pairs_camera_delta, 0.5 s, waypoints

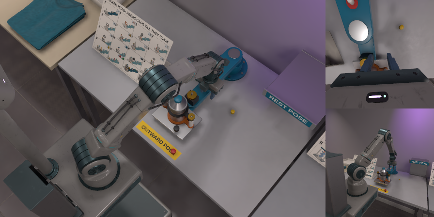R 192 -67 1609, 2 47 88, 74 59 -33, 42. Base. Camera 1555, -3 -46 -89

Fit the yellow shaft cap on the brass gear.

position x=+126 y=+56 z=+64 rotation rx=+0.0 ry=+0.1 rz=+0.0 grip=-4 | base forward=+0 left=+0 turn_left=+0.0
